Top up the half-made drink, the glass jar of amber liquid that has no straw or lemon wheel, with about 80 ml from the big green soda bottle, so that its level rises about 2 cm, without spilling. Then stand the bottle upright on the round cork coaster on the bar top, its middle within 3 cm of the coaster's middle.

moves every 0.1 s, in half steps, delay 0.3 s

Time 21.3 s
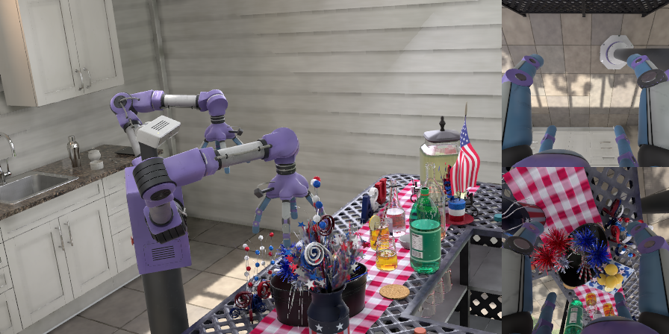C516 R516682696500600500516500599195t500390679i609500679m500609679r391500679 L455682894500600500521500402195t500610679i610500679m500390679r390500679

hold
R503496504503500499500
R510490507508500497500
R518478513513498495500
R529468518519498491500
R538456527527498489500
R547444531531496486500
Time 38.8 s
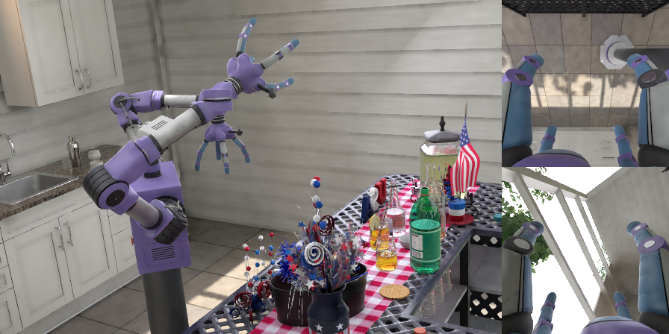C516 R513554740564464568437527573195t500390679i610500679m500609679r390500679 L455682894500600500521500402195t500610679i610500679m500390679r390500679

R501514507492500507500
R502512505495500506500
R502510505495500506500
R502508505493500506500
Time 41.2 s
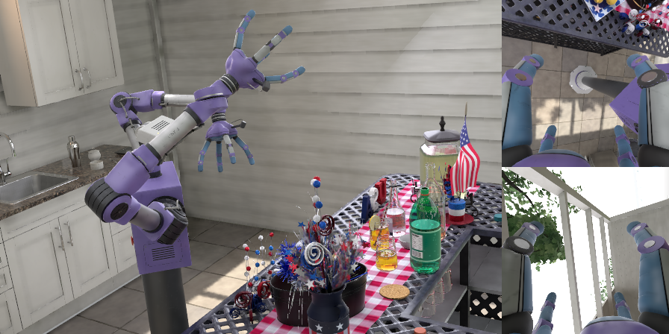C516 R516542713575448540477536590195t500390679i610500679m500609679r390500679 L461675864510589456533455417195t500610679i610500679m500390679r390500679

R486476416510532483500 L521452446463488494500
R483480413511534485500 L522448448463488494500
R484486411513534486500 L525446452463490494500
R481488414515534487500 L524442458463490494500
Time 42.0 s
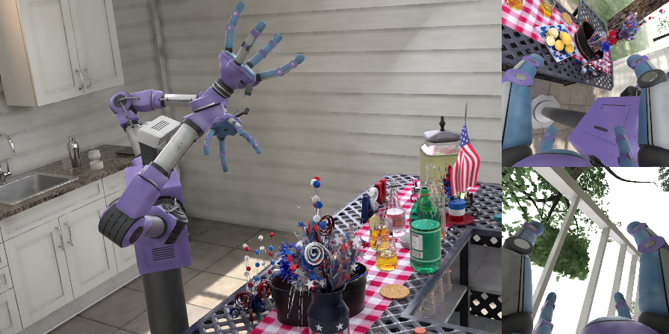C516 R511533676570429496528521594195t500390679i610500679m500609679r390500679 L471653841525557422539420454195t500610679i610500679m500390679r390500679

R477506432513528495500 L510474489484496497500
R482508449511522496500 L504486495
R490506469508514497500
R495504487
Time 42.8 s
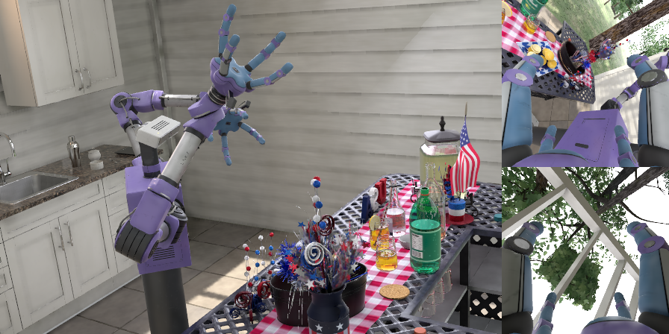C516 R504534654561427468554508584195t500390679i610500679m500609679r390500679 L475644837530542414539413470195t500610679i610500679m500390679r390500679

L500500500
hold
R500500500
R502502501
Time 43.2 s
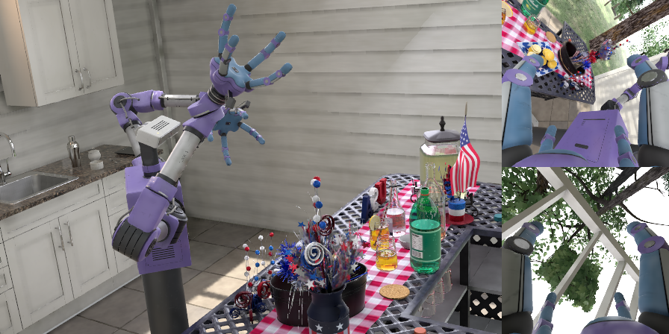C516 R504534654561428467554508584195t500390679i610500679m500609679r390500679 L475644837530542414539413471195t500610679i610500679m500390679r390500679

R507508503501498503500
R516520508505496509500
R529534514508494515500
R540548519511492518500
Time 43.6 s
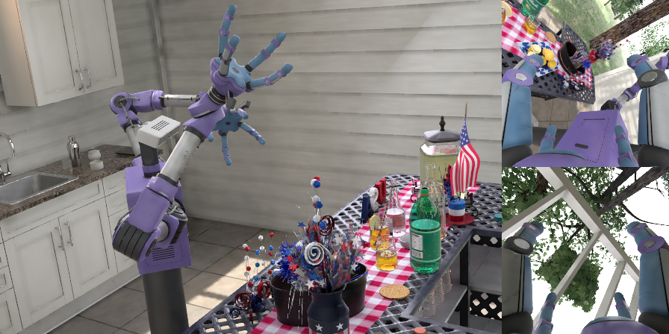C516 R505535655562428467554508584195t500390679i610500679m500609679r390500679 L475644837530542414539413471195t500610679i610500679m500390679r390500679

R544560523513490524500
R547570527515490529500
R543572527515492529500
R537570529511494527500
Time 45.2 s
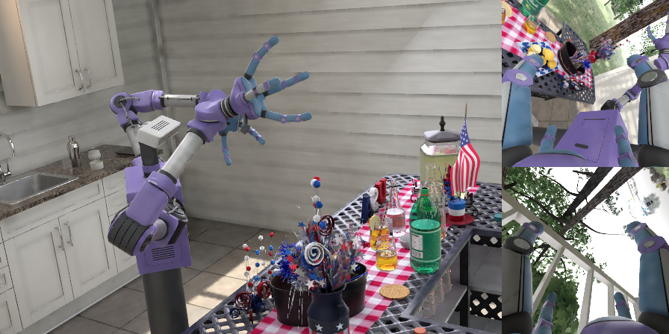C516 R522563665586463466540509591195t500390679i610500679m500609679r390500679 L475644837530542414539413471195t500610679i610500679m500390679r390500679

R433504451519492520500
R419506447521488521500
R409506449519482520500
R411506450518480519500
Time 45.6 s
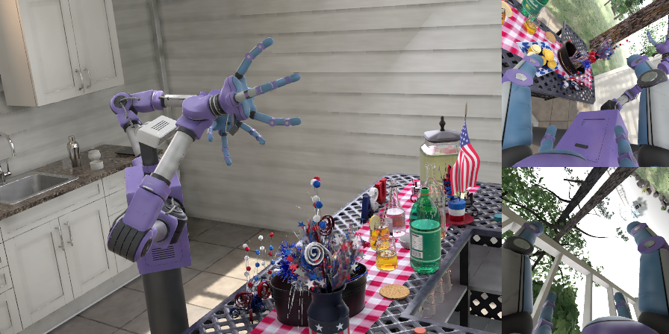C516 R513564657591475466536504593195t500390679i610500679m500609679r390500679 L475644837530542414539413471195t500610679i610500679m500390679r390500679

R411506450516480514500
R407506450515480511500
R412510448514478509500
R414512444511478505500
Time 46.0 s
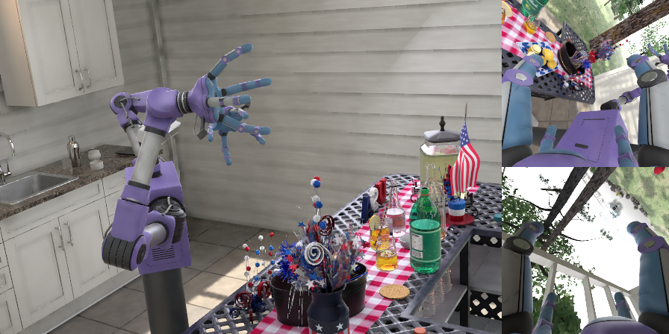C516 R494566646597490477522496597195t500390679i610500679m500609679r390500679 L475644837530542414539413471195t500610679i610500679m500390679r390500679

R417514441510478502500
R423518438510478502500
R427524435511478501500
R435528432510476498500
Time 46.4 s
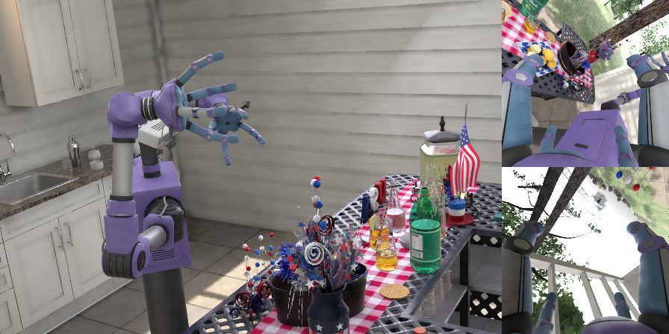C516 R476568635600495493506488599195t500390679i610500679m500609679r390500679 L475644837530542414539413471195t500610679i610500679m500390679r390500679

R452532427509472495500
R467534429509470495500
R490532440509470495500
R512526455507472494500
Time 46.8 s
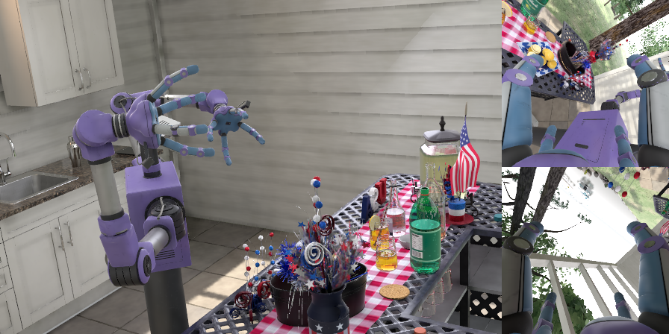C516 R462574621599492511487482598195t500390679i610500679m500609679r390500679 L475644837530542414539413471195t500610679i610500679m500390679r390500679

R536518470504472495500
R551512486504472495500
R565502504504474495500
R575494520503474495500
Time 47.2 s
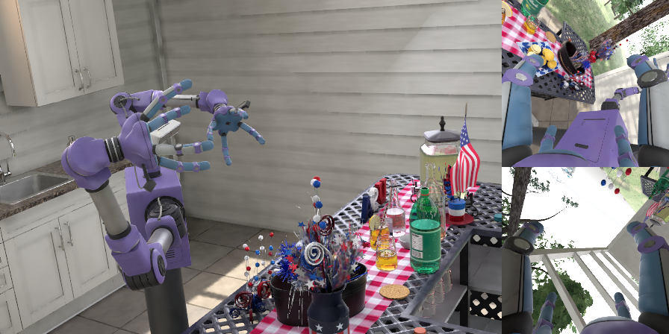C516 R464579612594486532465478591195t500390679i610500679m500609679r390500679 L475644836530542414539413471195t500610679i610500679m500390679r390500679

R571492527501478498500
R559488530499482497500
R556484535499486497500
R561480549496484498500
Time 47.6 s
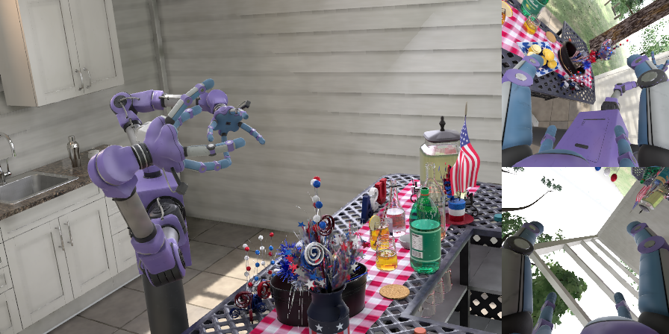C516 R478578616585482549448478582195t500390679i610500679m500609679r390500679 L475644837530542415539413471195t500610679i610500679m500390679r390500679

R565480559495484497500
R563478565495486497500
R555480566492488498500
R554480569490490498500
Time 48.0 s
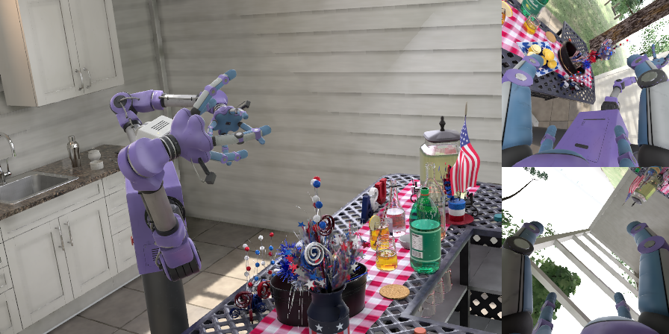C516 R490575626578482559438481576195t500390679i610500679m500609679r390500679 L475644837530542415539413471195t500610679i610500679m500390679r390500679

R552480573487494499500
R547482570487496500500
R538484560487498499500
R529488542489500499500
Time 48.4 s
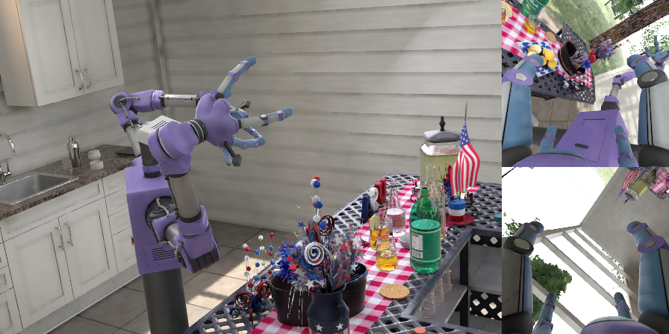C516 R501571641574486566433487573195t500390679i610500679m500609679r390500679 L475644837530542415539413471195t500610679i610500679m500390679r390500679

R514494522494502499500
R505496509
hold
hold
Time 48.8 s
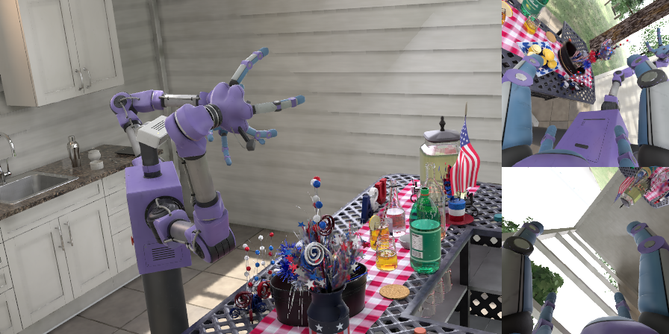C516 R507568650573491567432493573195t500390679i610500679m500609679r390500679 L475644837530542415539413471195t500610679i610500679m500390679r390500679

hold
R507498510497502501500
R518496519493504501500
R533492538488508503500
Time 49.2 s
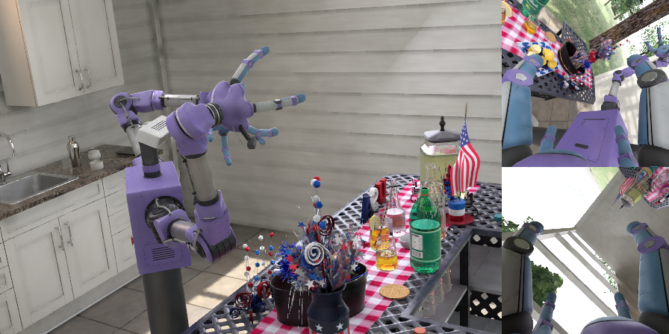C516 R507568651574491567432493573195t500390679i610500679m500609679r390500679 L475644837530542414539413471195t500610679i610500679m500390679r390500679

R550488550482512505500
R569488556479520508500
R586490558477526511500
R594498553480528515500
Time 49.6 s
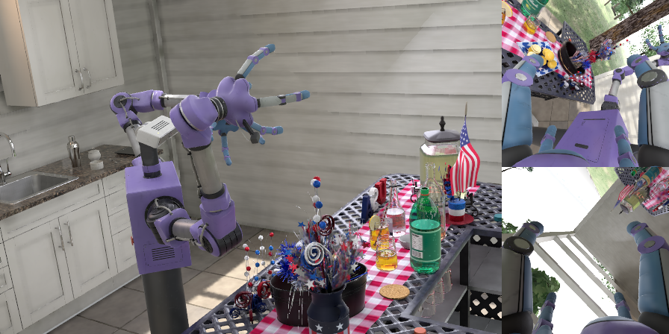C516 R514567657577498564436498577195t500390679i610500679m500610679r390500679 L475644836530542415539413471195t500610679i610500679m500390679r390500679

R597504552482526516500
R597514552485524517500
R596520554487520518500
R594528555488518516500
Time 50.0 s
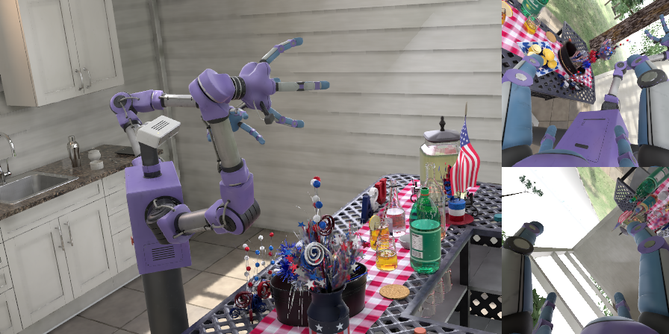C516 R533567668586514548451505587195t500390679i610500679m500610679r390500679 L475644836530542415539413470195t500610679i610500679m500390679r390500679

R593534557488516516500
R587540559490514517500
R585544560490512517500
R582548560491512515500
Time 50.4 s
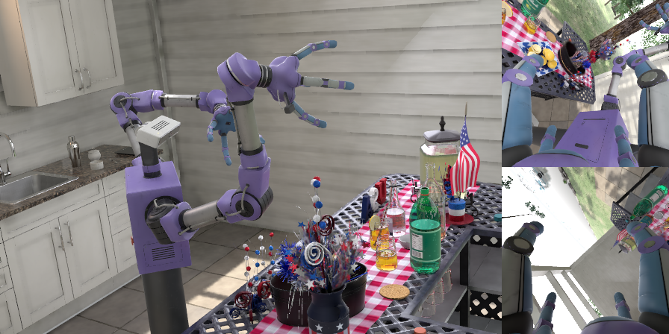C516 R553573680589529535461508592195t500390679i610500679m500610679r390500679 L475644836530542415539413471195t500610679i610500679m500390679r390500679

R579552561491510515500
R575556562491510515500
R572558563491510515500
R571560562491508515500
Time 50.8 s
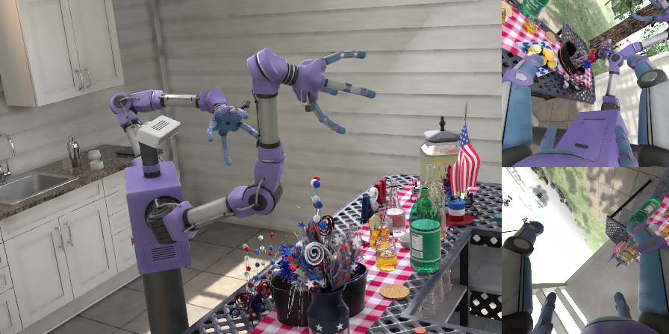C516 R570583692587542525468510594195t500390679i610500679m500610679r390500679 L475644836530542415539413471195t500610679i610500679m500390679r390500679

R568564563491508515500
R564568561491510515500
R562568560491510515500
R562570560491512515500
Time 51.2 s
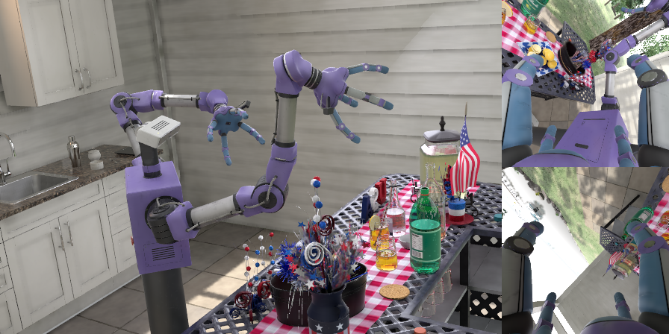C516 R585597705583553517472513595195t500390679i610500679m500610679r390500679 L475644837530542415539413471195t500610679i610500679m500390679r390500679

R560572561491512515500
R558576560491514515500
R556576559489514515500
R554578559487516514500
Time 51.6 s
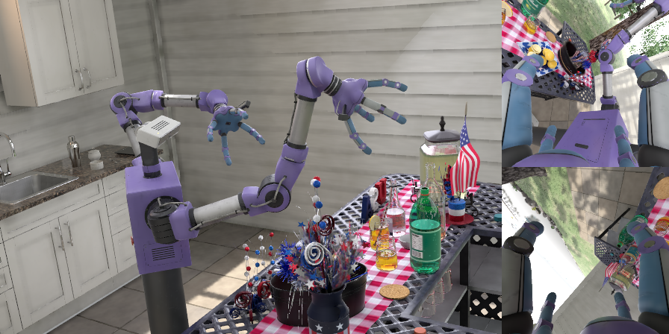C516 R597612718577563506478517596195t500390679i610500679m500610679r390500679 L475644836530542415539413471195t500610679i610500679m500390679r390500679

R552578559487516514500
R552580559488516512500
R550582559487516509500
R549584560485516508500
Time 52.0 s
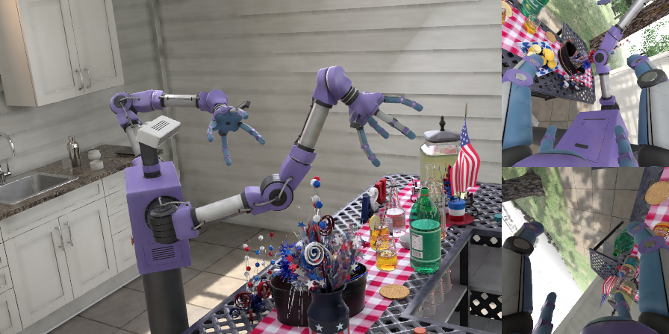C516 R609629730570571492487523596195t500390679i610500679m500610679r390500679 L475644837530542415539413471195t500610679i610500679m500390679r390500679

R546582561484516506500
R545582561483514503500
R542584562484510501500
R539586563482508500500
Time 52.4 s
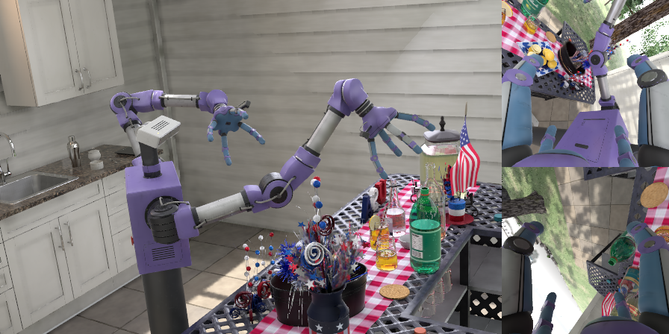C516 R618646742563575477496533594195t500390679i610500679m500610679r390500679 L475644837530542415539413471195t500610679i610500679m500390679r390500679

R535584563481506498500
R528576557482502496500
R524564549485500495500
R516546536488500497500
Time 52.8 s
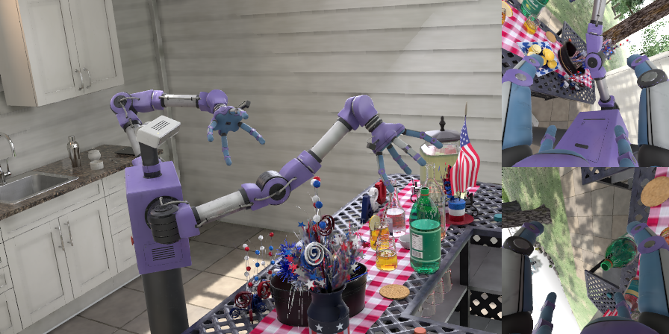C516 R626664754560571463502545589195t500390679i610500679m500610679r390500679 L475644837530542415539413471195t500610679i610500679m500390679r390500679

R510528525492498498500
R505512513496498498500
hold
hold
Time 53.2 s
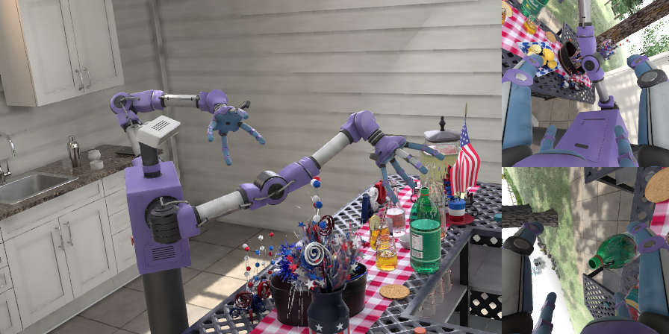C516 R630674762561566457502553585195t500390679i610500679m500610679r390500679 L475644837530542414539413471195t500610679i610500679m500390679r390500679

hold
R502512501500502500500t500505500i495500500m500495500r505500500
R503528499500504500500
R506552501500506500500t500504500i495500500m500496500r505500500
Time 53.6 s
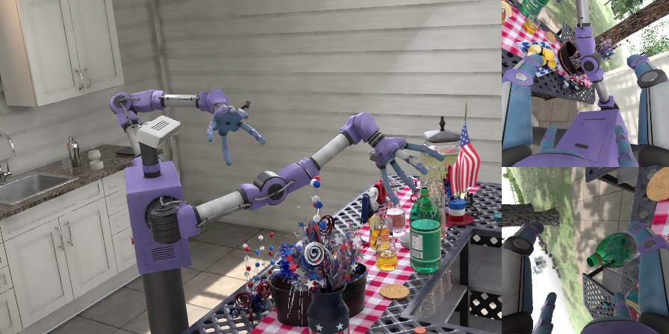C516 R630675763562566457502553585195t500390679i610500679m500610679r390500679 L475644837530542414539413471195t500610679i610500679m500390679r390500679

R511570501500508500500t500499500i499500500r501500500
R513582500500506500500t500506502i490500503m500489503r511500503
R515586496500504500500t500502500i499500500m500498500r501500500
R517586492t500507501i488500502m500489502r512500502
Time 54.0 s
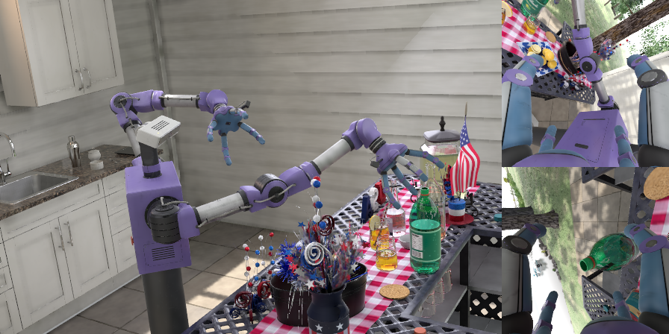C516 R631684762560566454506553585190t500395679i604500679m500604679r396500679 L475644837530542414539413471195t500610679i610500679m500390679r390500679

R518580489t500498499i504500499m500504499r496500499
R519574487t500507501i491500501m500490501r510500501
R520570485500498500500t500497499i507500498m500506498r493500498
R520562485500494500500i505500498
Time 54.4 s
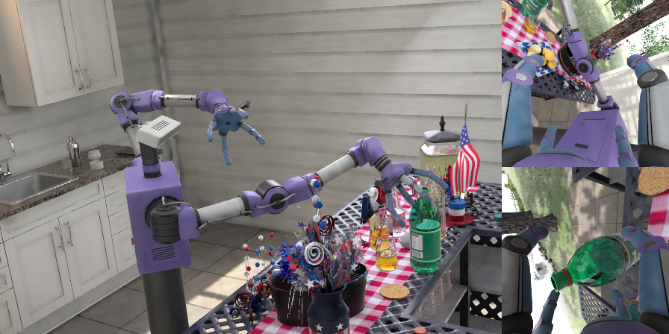C516 R635702761559566453508553584177t500400680i596500681m500597681r404500681 L475644837530542414539413471195t500610679i610500679m500390679r390500679

R522554486500492500500
R522542486500492500500
R517526488501492498500
R510512493501494498500
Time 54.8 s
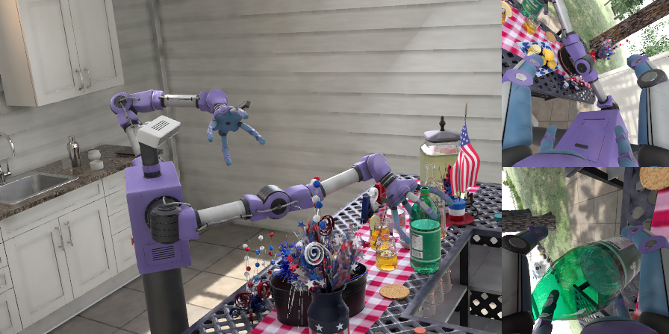C516 R639716758560566455505553585184t500398679i601500679m500601679r398500679 L475644837530542414539413471195t500610679i610500679m500390679r390500679

hold
hold
hold
hold
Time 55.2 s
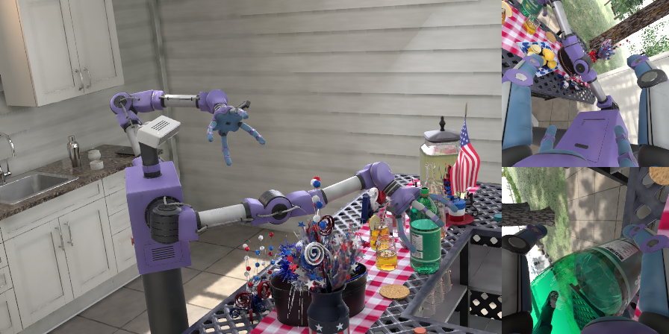C516 R641719756562566457502553585186t500397679i602500679m500602679r398500679 L475644836530542414539413471195t500610679i610500679m500390679r390500679

Rt500513500i488500500m500488500r512500500
hold
Ri488500500m500489500r511500500
Rt500505500i488500500m500488500r511500500
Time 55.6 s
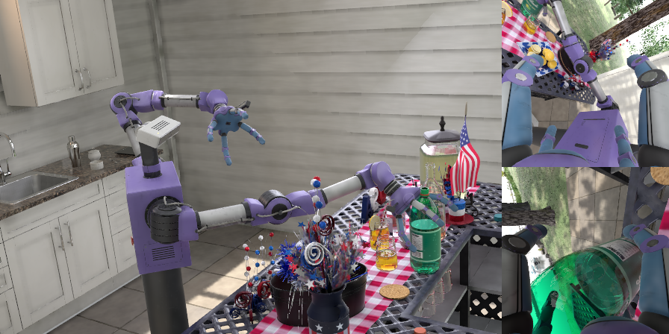C516 R641719756562566457502553585180t500400679i600500679m500600679r400500679 L475644837530542414539413471195t500610679i610500679m500390679r390500679

Rt500503500i488500500m500488500r512500500
Rt500504500i499500500m500497500r511500500
Rt500507500i502501500m501502500r512500500
Rt500509500r512500500
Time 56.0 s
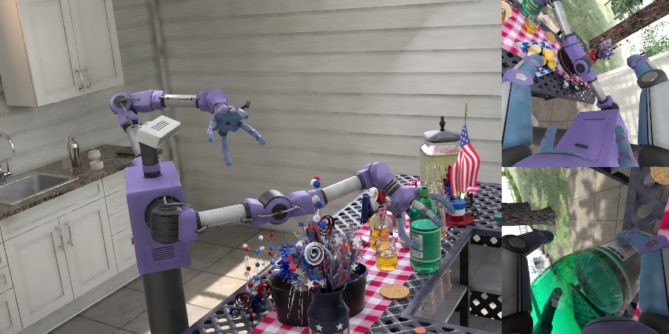C516 R641719757562566457502553585155t500412679i586499679m499586679r416500679 L475644837530542414539413471195t500610679i610500679m500390679r390500679

Rt500509500r512500500
Rt500508500r512500500
Rt500507500r512500500
Rt500505500r512500500
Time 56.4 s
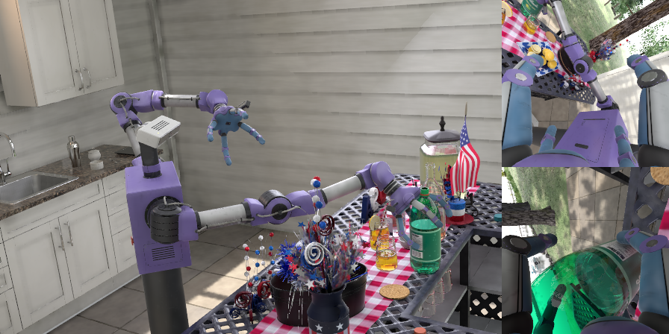C516 R641719756562566457502553585148t500421679i588500679m500588679r430500679 L475644837530542414539413471195t500610679i610500679m500390679r390500679

Rt500505500r512500500
Rt500505500r512500500
Rt500510500r513500500
Rt500511500r512500500
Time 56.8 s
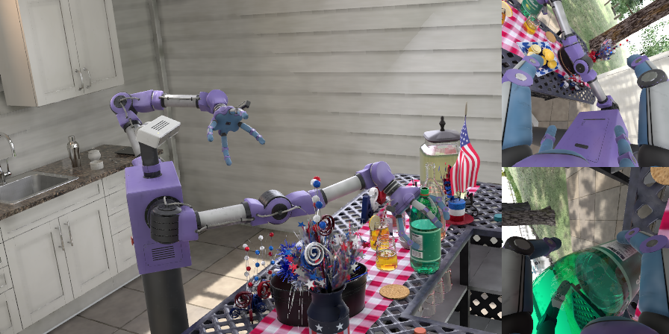C516 R641719756562566457502553585140t500428679i588500679m500588679r444500679 L475644837530542414539413471195t500610679i610500679m500390679r390500679

Rt500512500r506500500
Rt500512500r505500500
Rt500512500
Rt500513499
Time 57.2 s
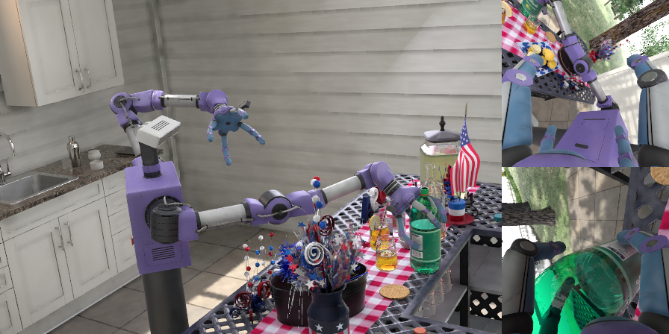C516 R641719756562566457502553585128t500441679i588500679m500588679r457500679 L475644837530542414539413471195t500610679i610500679m500390679r390500679

Rt500506499i498500500m500498500r503500499
Rt500506497i483500501m500483501r516500494
Rt500514494i468500499m500467499r529500487
Rt500521491i459500496m500457496r536500481
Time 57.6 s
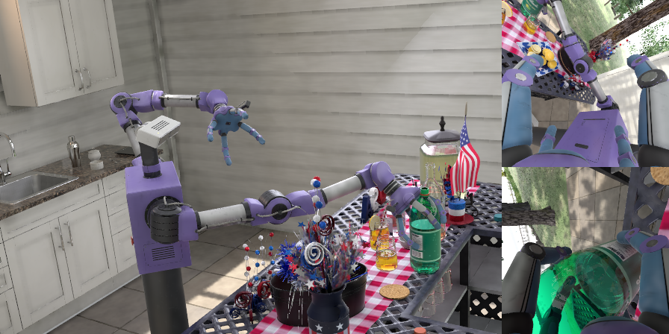C516 R641719756562566457502553585116t500453679i588500679m500589679r458500680 L475644836530542414539413471195t500610679i610500679m500390679r390500679

Ri461502496m503463496
Rt500516494i463505497m507469497r533498483
Rt500514495m509472497r532497484
Rr532496484
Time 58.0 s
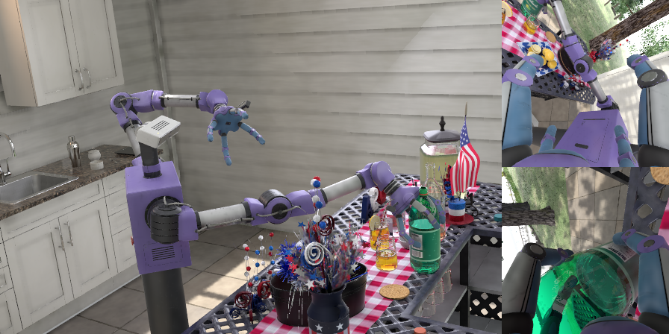C516 R641719756562566458502552585097t500459675i581497679m495576679r463502677 L475644837530542414539413471195t500610679i610500679m500390679r390500679

Ri464506496m509472497
hold
Ri464507496m510472497r532495484
hold
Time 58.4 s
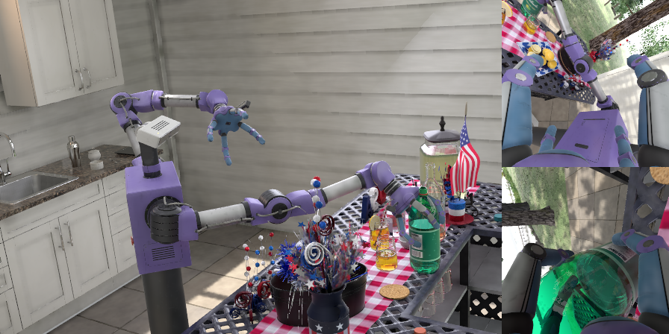C516 R641719756562566458502552585097t500459676i581497679m495576679r464502677 L475644837530542414539413471195t500610679i610500679m500390679r390500679

R499494502
R497484501t500513495m512472496r531494484
R497466501
R497446501i464508496r531492484
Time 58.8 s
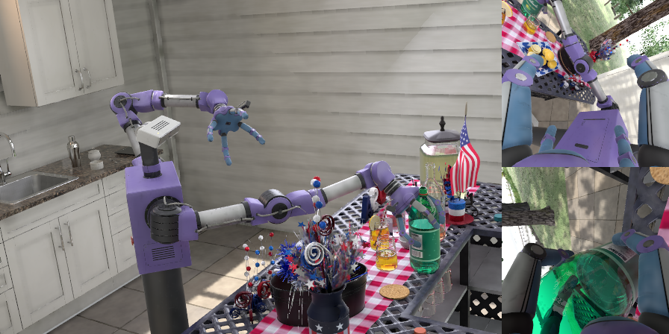C516 R641719756562566458502552585097t500459676i581497679m495576679r464502677 L475644837530542414539413471195t500610679i610500679m500390679r390500679

R497440501t500514494i463503496m503469496r530498484
R492450503
R493470501501500503500
hold
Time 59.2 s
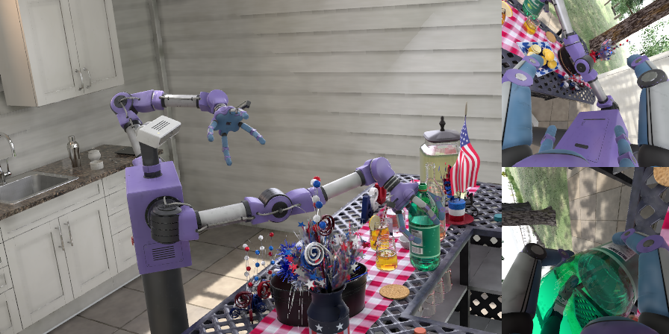C516 R641712756563565457502553584097t500459675i581497679m498576679r465503677 L475644836530542414539413471195t500610679i610500679m500390679r390500679

hold
Rr530496484
R496490500503500504500
Ri463505496m505471496
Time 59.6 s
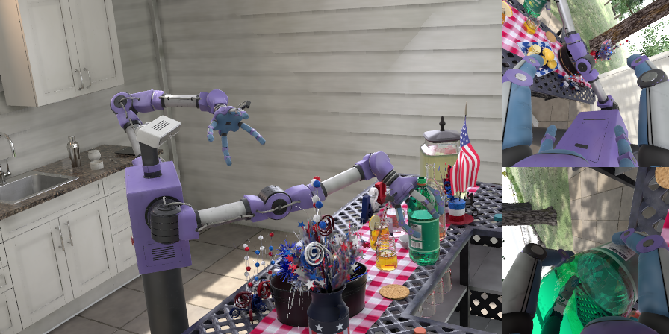C516 R641710756562565457502554584095t500460675i581496679m496575679r465503677 L475644837530542414539413471195t500610679i610500679m500390679r390500679

hold
hold
Rm506471496r530495484
hold
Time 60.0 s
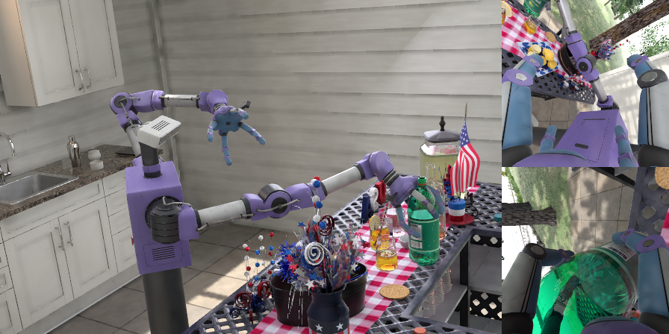C516 R641709756562566457502553585095t500460675i581496679m496575679r465503677 L475644836530542414539413471195t500610679i610500679m500390679r390500679

R495490497504504502500
R492488494506508501500
R488484488509512500500i463504496m503470496r529497484
R485486484512516499500
